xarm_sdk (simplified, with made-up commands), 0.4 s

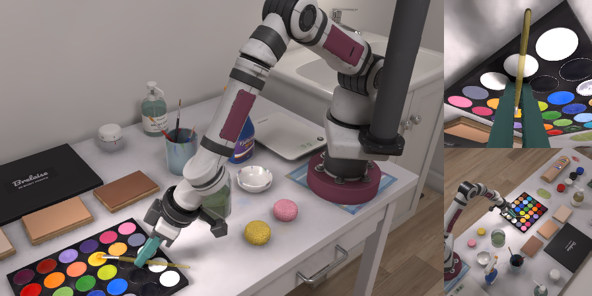R 406 322 788, 52 -1 -86, 3 100 0, 7. Camera 185 871 1391, 11 -84 -53, -99 -13 0
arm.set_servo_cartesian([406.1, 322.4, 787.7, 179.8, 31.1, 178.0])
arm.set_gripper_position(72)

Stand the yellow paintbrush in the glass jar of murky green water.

arm.set_servo_cartesian([406.1, 322.4, 811.1, 179.8, 31.1, 178.1])
arm.set_gripper_position(0)
